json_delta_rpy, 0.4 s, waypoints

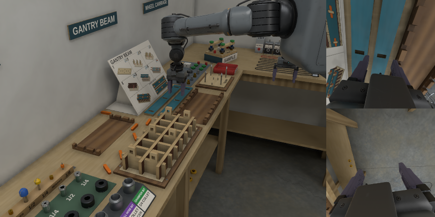R 534 -197 930, 0 0 -100, -43 -90 0, 94. L 527 415 910, 0 0 -100, -55 -83 0, 60. Base. Camera -872 726 1551, 88 -15 -46, -17 -98 -1

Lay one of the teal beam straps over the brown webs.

{"right": {"position": {"x": 0.0, "y": 0.7, "z": -0.1}, "rotation": {"roll": 0.1, "pitch": 0.0, "yaw": 0.0}}, "left": {"position": {"x": -3.1, "y": -1.5, "z": -46.3}, "rotation": {"roll": -0.4, "pitch": -0.2, "yaw": -0.1}}, "base": {"forward": 0.1, "left": 0.0, "turn_left": 0.0}}
